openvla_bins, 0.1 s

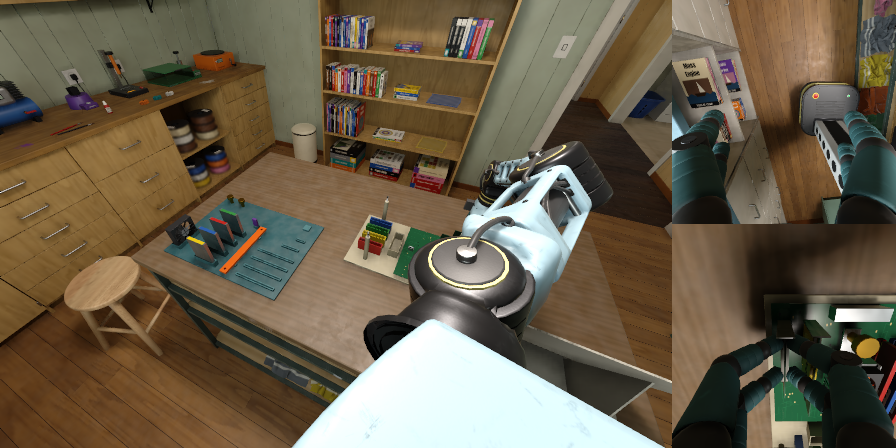R 425 34 804, -1 72 69, -42 62 -66, 1, tips 18 -7 130, 19 10 131, -19 9 130, -19 -8 130. L -409 470 133, 0 72 70, 58 -57 59, 112, tips 19 66 131, 19 -66 131, -19 -66 131, -19 66 131. Base. Head -55 44. Camera 661, 0 -72 -69

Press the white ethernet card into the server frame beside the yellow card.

128 129 129 128 128 128 0 128 128 128 128 128 128 128 128 128 128 128 128 128 128 128 128 128 128 255 128 128 128 128 128 128 128 128 128 128 128 128 128 128 128 128 128
